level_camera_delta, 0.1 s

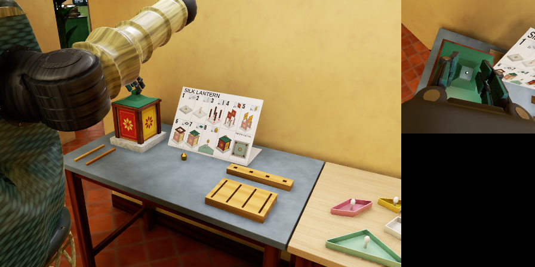R -307 431 1513, 28 82 50, 87 0 -49, 47. Base. Camera 718, 0 41 91, 100 0 0

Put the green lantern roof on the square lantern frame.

R500500500500500500502 B500500500
